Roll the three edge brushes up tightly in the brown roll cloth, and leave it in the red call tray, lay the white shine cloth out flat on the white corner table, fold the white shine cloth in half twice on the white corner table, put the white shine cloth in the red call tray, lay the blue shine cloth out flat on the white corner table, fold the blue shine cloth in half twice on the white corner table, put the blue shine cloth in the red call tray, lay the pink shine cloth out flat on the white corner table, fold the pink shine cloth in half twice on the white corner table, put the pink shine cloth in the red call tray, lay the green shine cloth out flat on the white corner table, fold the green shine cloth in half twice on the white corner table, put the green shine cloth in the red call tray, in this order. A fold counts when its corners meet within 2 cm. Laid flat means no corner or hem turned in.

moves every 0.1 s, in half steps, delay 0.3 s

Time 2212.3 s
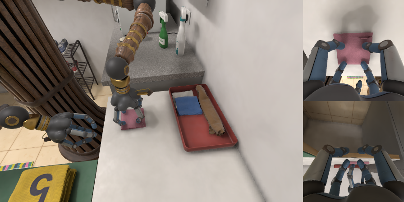C547 R421645333566573518531451582043t500469679i532500679m500531679r469500679e292564266 L469640353501600500578500438079t500550679i550500679m500451679r450500679e490543451

L498506502
L498504504r499500501
hold
Lm500499501
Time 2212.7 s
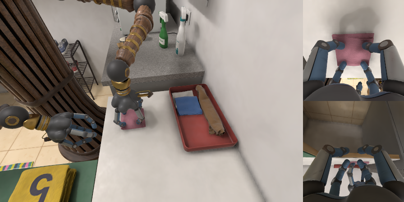C547 R421645333566573518531451582043t500469679i532500679m500531679r469500679e292564266 L469642353501600500578500438079t500549679i550500679m500451678r451500678e490544451

hold
L498504502500498500500
L496504500500486500500
L494504498500474500500m500498501r498500502
L494504496500470500500i501499501r497500502
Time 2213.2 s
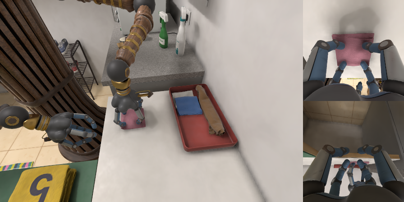C547 R421645333566573518531451582043t500469679i532500679m500531679r469500679e292564266 L469642353500600500579500438079t500550679i550500679m500451679r451500678e490544452

L494504496500468500500
L492504497502468500500r496501501
L492504499502468498500t500501500e495508486
L492504499500468498500e495508490
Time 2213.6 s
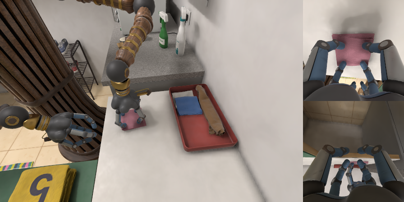C547 R421645333566573518531451582043t500469679i532500679m500531679r469500679e292564266 L468642352500600500590500456080t500549679i550500679m501450679r452499679e490547451

L494504498500468500500m499499500r496502501e495510490
L494504496500468500500r495502501
L494504496500468500500
L494504496500468498500t500499500
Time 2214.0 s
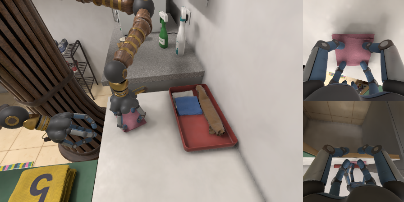C547 R421645333566573518531451582043t500469679i532500679m500531679r469500679e292564266 L467642351500600500598500479081t500550679i550500679m500450679r451499679e489548450

L494504496500466498500i500499500r496502501
L492504497502466500500e495510488
L492504499502468500500e497504490
L494504498500468500500r496503501
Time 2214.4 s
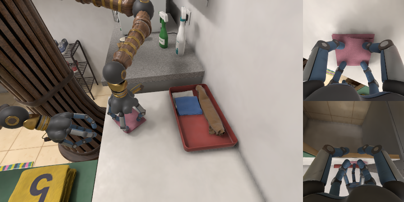C547 R421645333566573518531451582043t500469679i532500679m500531679r469500679e292564266 L466642350500600500600500503080t500550679i550500679m500450679r450499679e488551450

L494504496500468500500
L492504497502468500500
L492504497502468500500m500498500
L494504496500468498500i501500500
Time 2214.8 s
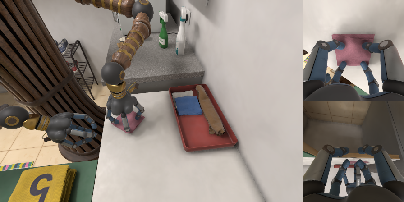C547 R421645333566573518531451582043t500469679i532500679m500531679r469500679e292564266 L464642349500600500596500527080t500549679i550500679m500450679r450500679e488552449

L494504498500468498500
L494504498502468500500m501498500
L494504496502468500500i501500500e495508488
L494504496500468500500
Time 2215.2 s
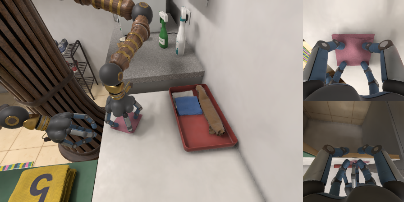C547 R421645333566573518531451582043t500469679i532500679m500531679r469500679e292564266 L463642348500600500587500549080t500549679i549500679m499450679r450500679e487555448

L494504498500468500500
L494504498502468500500
L494504498502468500500
L492504499500468500500r497501501
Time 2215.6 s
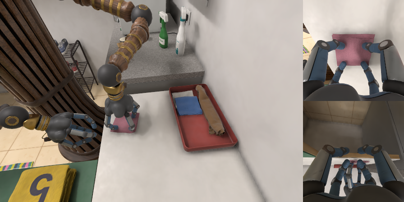C547 R421645333566573518531451581043t500469679i532500679m500531679r469500679e292564266 L462642347500600500573500568080t500549679i549500678m500450678r450500679e486557447

L492504499500468502500m500499501e495508492
L494504498502466502500
L494504496502466500500i502499501
L492504497502468500500
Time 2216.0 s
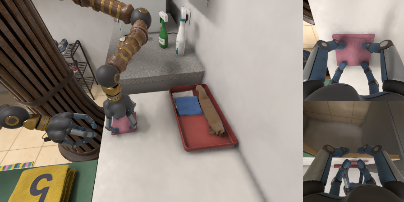C547 R421645333566573518531451582043t500469679i532500679m500531679r469500679e292564266 L461642346500600500555500584080t500549679i549500678m500450678r450500679e485559446

L492504499500468500500r497502502
L492504499500468500500m500498501
L494504498502468502500r497503501
L494504496502468502500
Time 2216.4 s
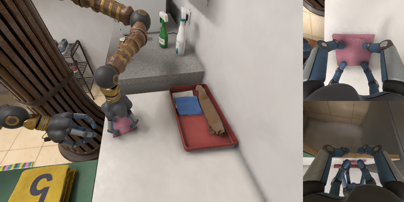C547 R421645333566573518531451581043t500469679i532500679m500531679r469500679e292564266 L459642344500600500533500595079t500549679i550500679m500451679r450499679e484562445

L492504499500468500500e493510493
L492504499500468500500r498503501e494510494
L494504498500468502500e491514491
L494504498500468502500r498502501
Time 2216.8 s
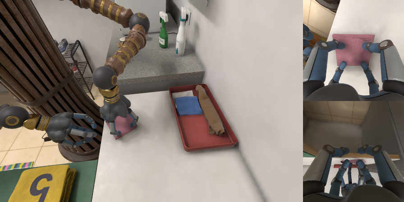C547 R421645333566573518531451581043t500469679i532500679m500531679r469500679e292564266 L458642343500600500509500600079t500549679i550500679m500450679r450500679e482564444

Rt500498500i502500500m500502500r497500500 L494504498502468500500
Rt500494500i506500500m500506500r494500500e507496493 L492504499502468500500
R498500502e513490489 L492504497500468502500
R496500502e515486487 L492504497500468502500
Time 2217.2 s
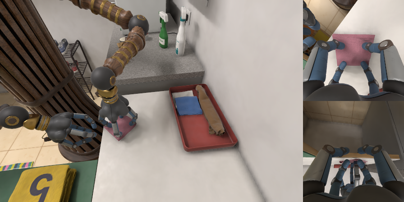C547 R421645333566573518531451582044t500468679i532500679m500532679r468500679e292564266 L457642342500600500485500599079t500549679i550500679m500450679r450500679e481567444

Re515486487 L494504498500468500500
R496500500e515486489 L492504499500468500500
Re515486489 L492504499500466502500
R496500500e515486489 L492504497500466502500
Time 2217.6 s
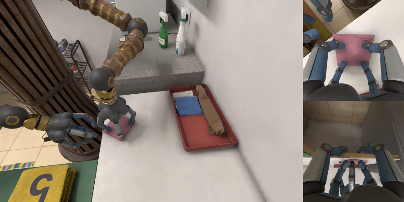C547 R421645333566573518531451582055t500463679i537500679m500537679r463500679e294562263 L456642341500600500462500593079t500549679i550500679m500450679r450500679e479570443

R496500500e513486487 L494504496500468500500
R496500500e507490491 L494504498500468500500r498501500
R496500500e502496500 L492504499500468502500m501497500
R496500500e500498502 L492504499500468502500
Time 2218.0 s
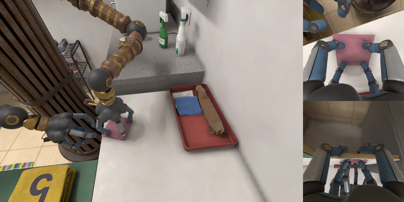C547 R420646332566573518532451581055t500463679i538500679m500537679r463500679e296559261 L455642340500600500441500581079t500549679i550500679m500450679r450500679e478573442

R496502500e500498500 L492504499500470500500
R496502500e502498498 L488504499500482500500
R496500500e500496498 L484504499t500501500m499499501r499501501
R496500502e500498500 L478504500
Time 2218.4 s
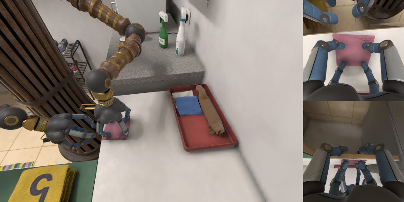C547 R420646332566573518531451582055t500463679i538500679m500537679r463500679e295558261 L453642339499600500424500565081t500549679i549500679m501449679r450500679e476576441

R496500502e500498500 L474504500m500500501
R496500500e500498500 L474504500
R496500500e502498500 L476504500i503500501m500501500
Re502498498 L478504502i503501501
